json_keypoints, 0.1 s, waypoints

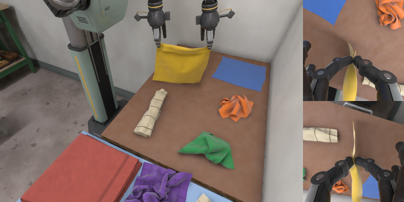R 393 -41 1040, 9 3 -100, -33 94 -1, 0, tips 0 -8 145, 23 78 145, 0 9 146, -23 78 145. L 609 34 1042, 18 6 -98, 34 -94 0, 0, tips 0 8 145, 23 -78 145, 0 -8 146, -23 -77 145. Base. Camera 725 -750 1429, -34 63 -70, 89 45 -2
{"right": {"points": [382.8, -44.5, 1159.9, 396.7, -50.8, 1040.5, 390.1, -32.0, 1040.4], "thumb": [0.0, -7.8, 145.5], "index": [23.0, 77.7, 145.3], "middle": [0.0, 8.9, 146.4], "ring": [-23.0, 77.5, 145.0]}, "left": {"points": [587.3, 26.2, 1160.2, 612.2, 24.4, 1042.4, 605.3, 43.2, 1042.4], "thumb": [0.0, 7.8, 144.9], "index": [23.0, -78.2, 144.6], "middle": [0.0, -8.0, 146.2], "ring": [-23.0, -77.5, 145.2]}, "base": [0.0, 0.0, 0.000]}

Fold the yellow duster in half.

{"right": {"points": [385.1, -67.1, 1177.5, 400.5, -74.0, 1058.2, 393.0, -54.7, 1057.9], "thumb": [0.0, 9.8, 136.8], "index": [23.0, 78.6, 144.6], "middle": [0.0, -15.8, 133.8], "ring": [-23.0, 78.1, 144.8]}, "left": {"points": [584.9, 11.7, 1177.5, 611.8, 11.3, 1060.1, 604.3, 29.9, 1060.0], "thumb": [0.0, -8.2, 137.1], "index": [23.0, -77.8, 144.8], "middle": [0.0, 15.6, 133.4], "ring": [-23.0, -77.7, 145.5]}, "base": [0.0, -0.1, 0.000]}
